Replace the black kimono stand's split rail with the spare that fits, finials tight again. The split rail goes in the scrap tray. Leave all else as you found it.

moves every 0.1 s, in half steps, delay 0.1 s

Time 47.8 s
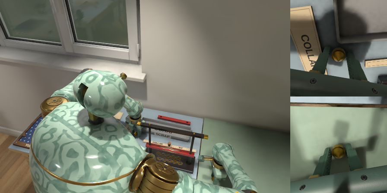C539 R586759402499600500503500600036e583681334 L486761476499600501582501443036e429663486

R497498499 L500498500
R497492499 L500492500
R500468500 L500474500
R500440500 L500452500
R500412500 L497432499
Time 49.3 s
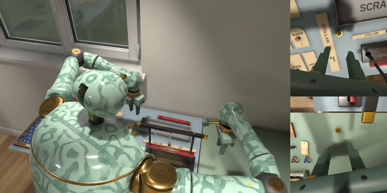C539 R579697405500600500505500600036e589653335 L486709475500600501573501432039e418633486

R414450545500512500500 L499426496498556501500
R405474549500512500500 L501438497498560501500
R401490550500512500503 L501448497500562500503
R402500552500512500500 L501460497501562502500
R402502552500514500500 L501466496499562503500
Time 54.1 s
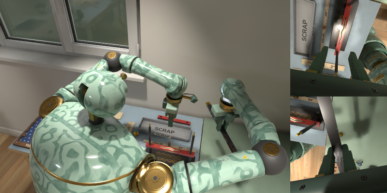C539 R583684417500600500599500516017e587635345 L535691432499600500473500404045e470628462

L525500476
hold
hold
R497500499
L500504500
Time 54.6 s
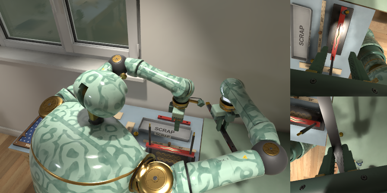C539 R582685417500600500599500516017e587635345 L538691429500600500473500404045e473628459

L500530500
L500560500
L500588500
L500604500
L500608500
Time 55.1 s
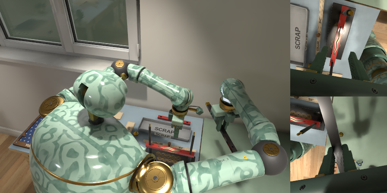C539 R582685417500600500599500516017e587635345 L538712429499600500473500404045e475639460

L500608500499498498500
L500602500
L499590498499500498495e507554491
L499574498
L500558500
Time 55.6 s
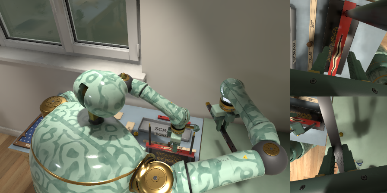C539 R582684417500600500599500516017e587634345 L538734429500600500474500404040e477655458

L500532500
L500510500
hold
hold
hold
hold
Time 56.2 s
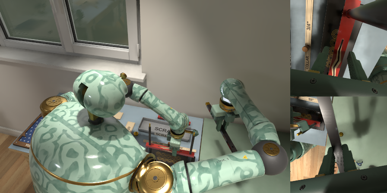C539 R582685417500600500599500516017e587635345 L538739429500600500474500404040e477658458

L500498500500500500490
L500498500500500500460
hold
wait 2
L500494500
L497468499
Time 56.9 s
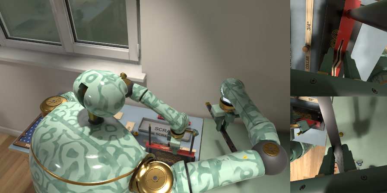C539 R582685417500600500599500516017e587635345 L539738429500600500474500404021e477658458

L497436499
L498406501
L498392501
L499386498
L499384498
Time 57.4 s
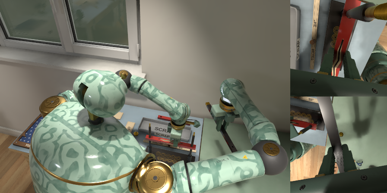C539 R582685417500600500599500516017e587635345 L538718429501600500474500404021e475643460

L498384501
L498388507
L497410535504502501500
L497436569508502499500
L499468598509502497500
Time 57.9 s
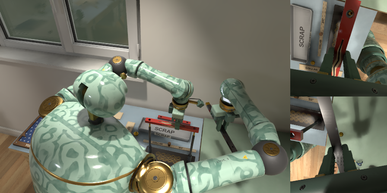C539 R582685417500600500599500516017e587635345 L538691434501600502473502404021e471628461

L497494611511502496500
L496510616514502497500
L496516616514502497500
L497530611513502495500
L498548603513502495500e483532523
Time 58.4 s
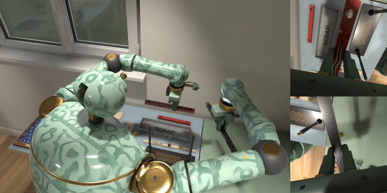C539 R582685417500600500599500516017e587635345 L537691464503599512471512405021e464633469

L498570584511500496500e490542519
L499588562508500497500
L498604537506502498500
L500608519
L500596506
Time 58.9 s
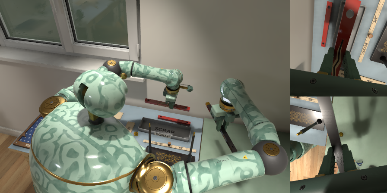C539 R582685417500600500599500516017e587635345 L537713481505598519470520407021e463648472

L499574498
L499542496
hold
hold
hold
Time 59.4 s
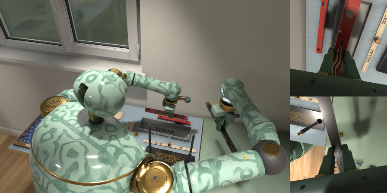C539 R582685417500600500599500516017e587635345 L537726482506598519470520407021e464654472

hold
hold
L501498497
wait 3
L499524498
L500550500
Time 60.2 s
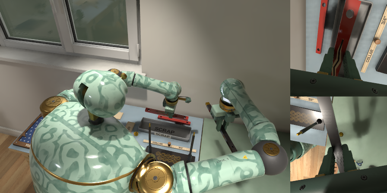C539 R582685417500600500599500516017e587635345 L537726482506598519470520407021e464655471

L500574500
L501586502
L498592501
L497586499e512550474
L498568501e511538477
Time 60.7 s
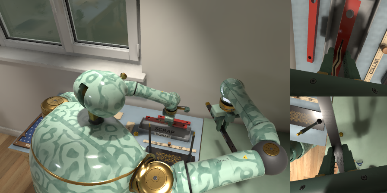C539 R582685417500600500599500516017e587635345 L537748482505598519470520407021e467669466

L500548500e509528482
L499532498
L499520498
L500510500
L500502500
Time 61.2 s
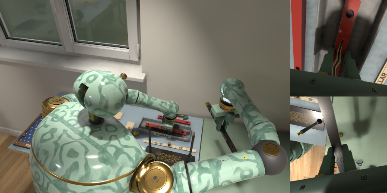C539 R582685417500600500599500516017e587635345 L537758482506598519470520407021e469675463

hold
hold
L498498501500498500510
L498492501
L499468498
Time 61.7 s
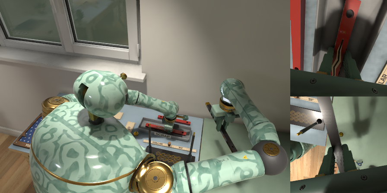C539 R582685417500600500599500516017e587635345 L537758482506598520471520407031e469674463

L497438499
L489414504
L476406511
L449424522e445438554
L420450532500500500503
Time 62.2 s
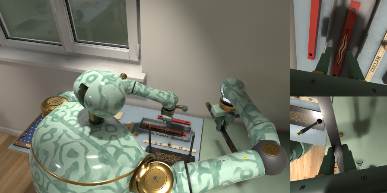C539 R583685417500600500599500516017e587635345 L529737485506598520471521407032e460661474

L403476538
L396492541
L396500543501498502500
L396500543
L396500541
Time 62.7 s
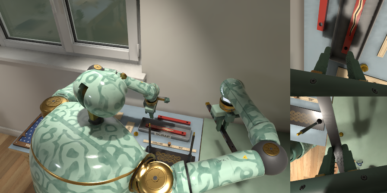C539 R582685417500600500599500516017e587635345 L506735495506598521472522407034e435656486

L396500541500500500503
L396500541
L396500541500498500500e406490504
L398500542
L398498542
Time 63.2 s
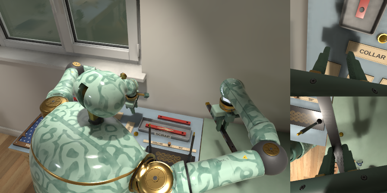C539 R582685417500600500599500516017e587635345 L478735506507598521472522406037e408654488

L398500540503500501500
L398500540503500501503
L398500540
L398498542500498500500
L398498542
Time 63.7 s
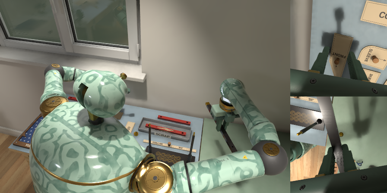C539 R582685417500600500599500516017e587635345 L451735516507597522473523407040e385654482

L398498542
L398498540
L398500540502498499503
L398500540
L398498542
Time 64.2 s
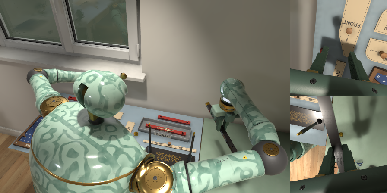C539 R582685417500600500599500516017e587635345 L421735528507597523474524406043e369654472

L400498542
L400500542
L407508548503498501500
L420518556503498501503
L455528554e531502527
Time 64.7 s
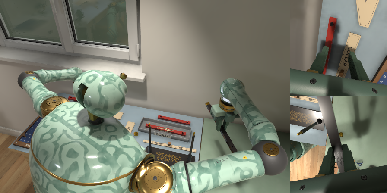C539 R582684417500600500599500516017e587635345 L399737540506597523475524406046e364654469

L487534547e544508535
L502520531
hold
L502500499502500499500
hold
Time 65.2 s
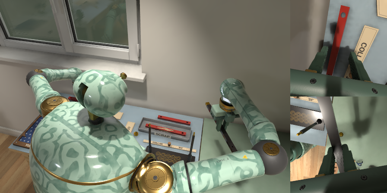C539 R582685417500600500599500516017e587635345 L397742546506597524474525407046e370656473

hold
hold
L499498498
L499512503500500500495
L498536513
L500556519500500500490
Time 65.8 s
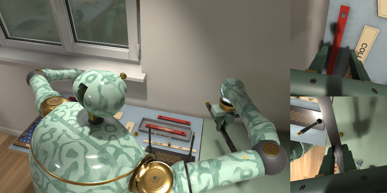C539 R582685417500600500599500516017e587635345 L397747548507597524475525407036e373657475

L503564520
L502560516500500500496
L503554514
L503538509
L501518504
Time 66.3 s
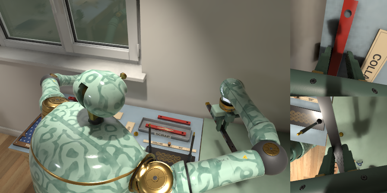C539 R582684417500600500599500516017e587635345 L397759552506597524474524406032e384666479

L499510503502500499497
hold
L499510504502500499470
hold
R499498503 L500508500500500500500
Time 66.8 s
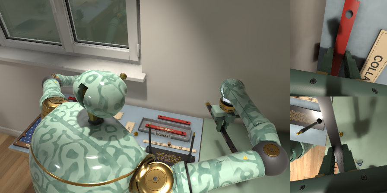C539 R582685417500600500599500516017e587635345 L397759552506597524475524406022e384667479

hold
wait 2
L497474492
L494438483
L489408468
L486398454
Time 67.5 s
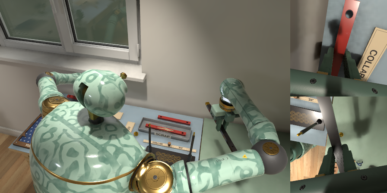C539 R582684417500600500599500516017e587635345 L396749549506597524475525407022e374659476

L485396450
L484398455
L489394470
L495388487
L499386496
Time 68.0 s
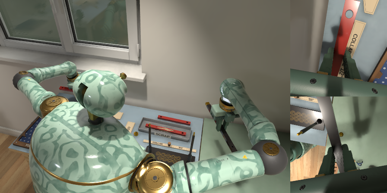C539 R582684417500600500599500516017e587635345 L394721539507597524475525407021e359652464

L501386497
L511388490
L523392481
L543406466499500503500
L561424451
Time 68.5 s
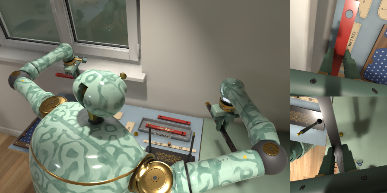C539 R582684417500600500599500516017e587635345 L399694535507597523475524406021e358649462

L574452440496500501500
L583472435496500501500
L586488431494500502500
L588496431
L589498428496500501500
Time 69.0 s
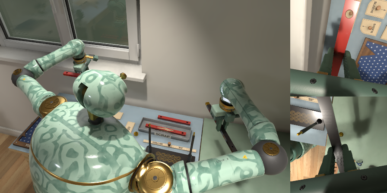C539 R582684417500600500599500516017e587635345 L423687517505598520475521406021e361648466

L589498428496502501500
L589498428496502499500
L590498430496500499500
L590498430496500501500
Re502500499 L588500431496500501500e561458536
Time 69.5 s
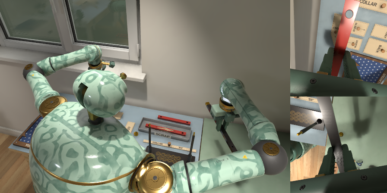C539 R582684417500600500599500516017e587634345 L447687499504599517474517405021e374647476

L587500429496500499500e567450534
L585496429496500499500
L585500429
L588498431496500501500
L588498431496500499500
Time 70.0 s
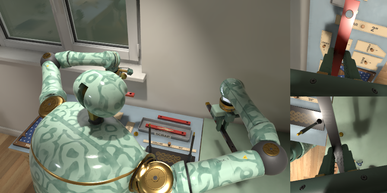C539 R582684417500600500599500516017e587635345 L468687483503599514474514404021e395637484

L588498431496500499500
L588500431496500499500
L588498431496500499500
L588498431496502499500
L588498431496502499500
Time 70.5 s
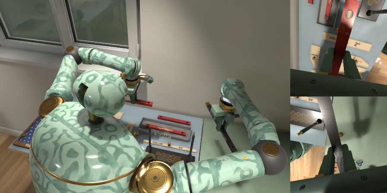C539 R582685417500600500599500516017e587635345 L491687465502599510474510404021e423630485

L588500431496500499500
L589498433496500499500
L590498432
L590498430497500499500
L588498431496500499500
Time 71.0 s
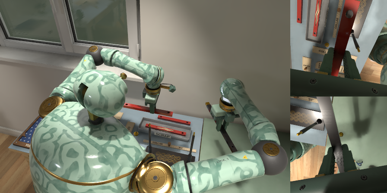C539 R582685417500600500599500516017e587635345 L517687445501600506474506404021e451627476

L588498431
L589500433496500499500
L583504435
L562522453497500497500
L535536473
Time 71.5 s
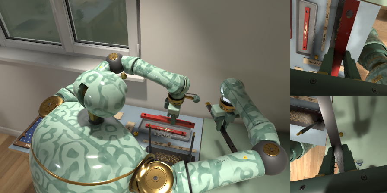C539 R583685417500600500599500516017e587635345 L536689430500600504474503404021e472630460

L514528493
L504510501
hold
hold
L500500500506502498500
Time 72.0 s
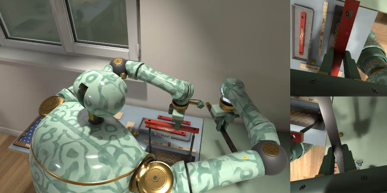C539 R582684417500600500599500516017e587635345 L538693429501600503474503403021e474632460

L503504501515502495500
L502506499517500494500
L500508500511500496500
L498510501
L498510501
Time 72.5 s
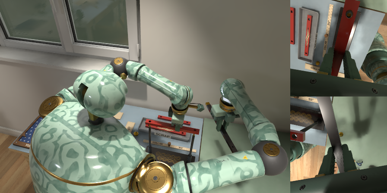C539 R582684417500600500599500516017e587635345 L539695429504599513473514405021e475631458

L499510498
L499510498
L500510500
L498510501
L497510499
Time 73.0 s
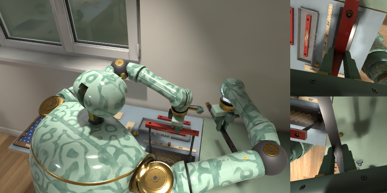C539 R582685417500600500599500516017e587635345 L539699429504599513474514405021e475633458

L499510498
L499510498
L500510500
L500506500
hold
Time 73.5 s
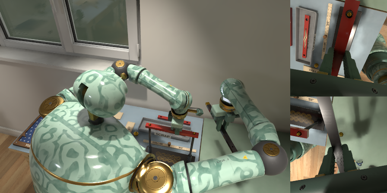C539 R582684417500600500599500516017e587635345 L539701429504599513474513405021e475635458

L497500499
hold
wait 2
L500526500
L500558500
L500584500
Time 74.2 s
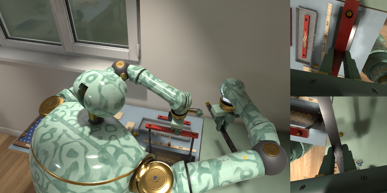C539 R582684417500600500599500516017e587635345 L539705429504599513474513405021e476639459

L500596500
L500602500
L500598500
L500578500
L500554500
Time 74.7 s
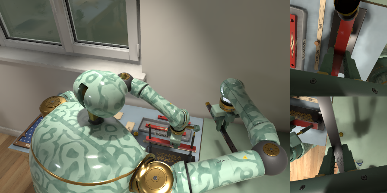C539 R582685417500600500599500516017e587635345 L539731429504599513473513405021e478655457

L498534501
L498522501
hold
hold
hold
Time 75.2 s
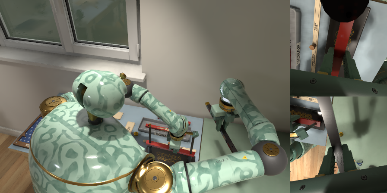C539 R582684417500600500599500516017e587635345 L539736429504599513473514405021e478658457

hold
L500512500494498500500
L500508500488498502500
L500506500486500503500
L500504500488500502500
L499506498492500503500
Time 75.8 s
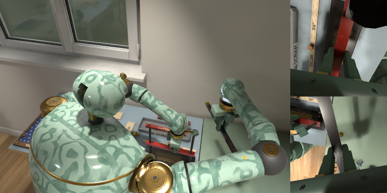C539 R582684417500600500599500516017e587635345 L539736429502600505474505404021e477660458

L499510498496500501500
hold
hold
hold
L500506500497500497500
L500500500495502493500
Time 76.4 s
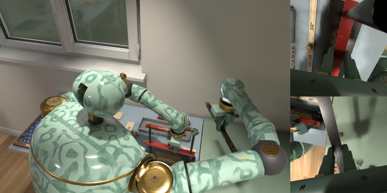C539 R582684417500600500599500516017e587635345 L539736429502600503474504404021e476660459

L500494500495502491500
L500488500497500491500
hold
hold
hold
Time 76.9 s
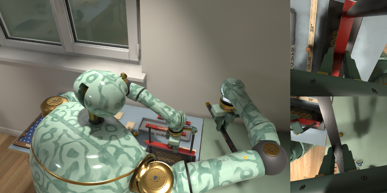C539 R582684417500600500599500516017e587635345 L539735429508600501473503404021e474660462

hold
L497502499
L499506498
L500506500
L500502500500500500515
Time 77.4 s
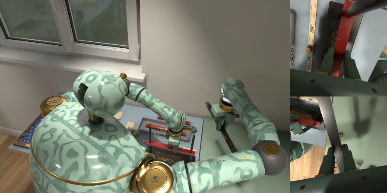C539 R582684417500600500599500516017e587635345 L539735429508600501473503404021e474660461

hold
hold
hold
L496498499501500502500
L479492505503500514500
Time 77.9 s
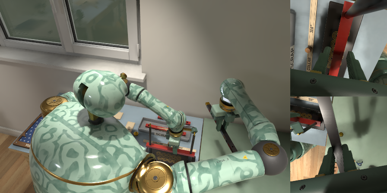C539 R582685417500600500599500516017e587635345 L539735429507600501473503404036e474660461

L461486510505500526500
L452484513508500533500
L449484512508500535500
L450482514508500533500
L455482512507500531500
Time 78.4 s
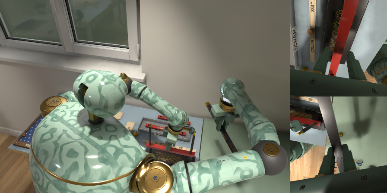C539 R582685417500600500599500516017e587635345 L526731433478597507473500404036e477655459

L473488507505500520500
hold
L497498499501500502500
L498498501501500502471
hold
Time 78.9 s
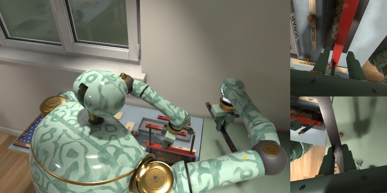C539 R582685417500600500599500516017e587635345 L524730433472596508473500404036e478653457

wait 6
L497500499
hold
hold
L500500500
hold
L500494500500500500507
L497468499
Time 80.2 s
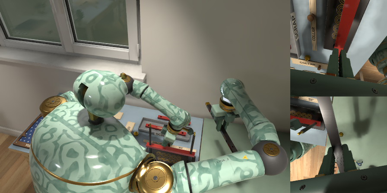C539 R582685417500600500599500516017e587635345 L524730434471595508473500404004e478653457

L497436499500500500517
L498410501
L498394501500500500509
L497388499
L496388501501498502510
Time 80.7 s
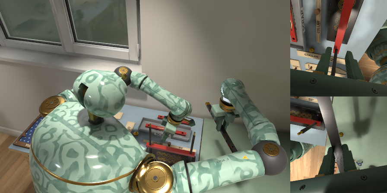C539 R582685417500600500599500516017e587635345 L524707434472596508473500404030e476637459

L492392507502494499500
R494498500500498500500 L482402521503484497504
R471500508500484500500 L459440546507464489500
R444504516497466499500 L437480569509444484503
R421506522496450499500 L425504582510434480500e398480572
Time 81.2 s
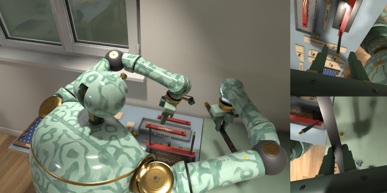C539 R579685418500600500597500524017e587635348 L518687440476597507492505400047e463620465

R405506525496440501500 L426508584508432480503e394492567
R401506527496436501500 L427510581506432481500e387492557
R401506527496436501500 L427514581505434483503e389496546
R399506525496436501500 L430526578503436484500e393510540
R399506525495438504500 L435540574501438485500e402526535
